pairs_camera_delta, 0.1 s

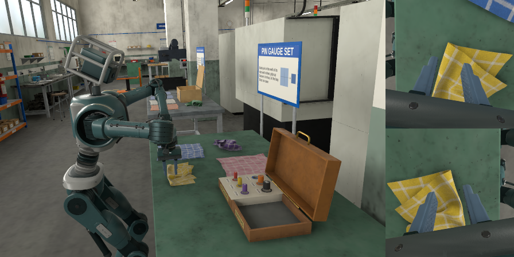R -106 210 1445, 5 96 27, -99 9 -15, 39. L -136 153 1671, 5 96 27, 99 -9 13, 36. Base. Camera 634, -5 -96 -26

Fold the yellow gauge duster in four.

R: position x=+3 y=+21 z=+8 rotation rx=+0.0 ry=-0.1 rz=+0.0 grip=-1 | L: position x=+3 y=+21 z=+4 rotation rx=+0.0 ry=+0.1 rz=+0.0 grip=+3 | base forward=+0 left=+0 turn_left=+0.0
